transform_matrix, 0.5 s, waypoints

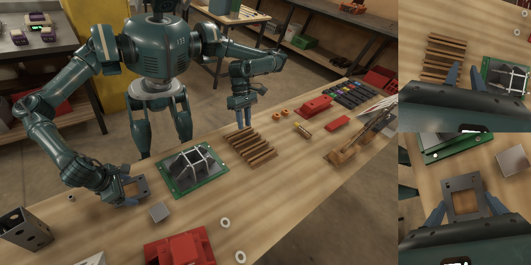R 496 -246 19, -4 49 -87, 100 7 -1, 88. L 450 212 157, 48 8 -88, 16 -99 0, 28. Base. Camera 851 -211 651, -60 34 -72, 40 91 10
right matrix: -0.057 0.998 -0.038 0.496 0.871 0.068 0.487 -0.246 0.488 -0.005 -0.873 0.019; gripper: 0.088
left matrix: 0.865 0.162 0.475 0.450 0.142 -0.987 0.077 0.212 0.481 0.001 -0.877 0.157; gripper: 0.028
base: 0.000 0.000 0.000

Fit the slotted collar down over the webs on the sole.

right matrix: -0.084 0.995 -0.051 0.492 0.870 0.098 0.484 -0.189 0.487 -0.004 -0.874 0.086; gripper: 0.078
left matrix: 0.866 0.161 0.474 0.450 0.141 -0.987 0.077 0.212 0.480 0.001 -0.877 0.157
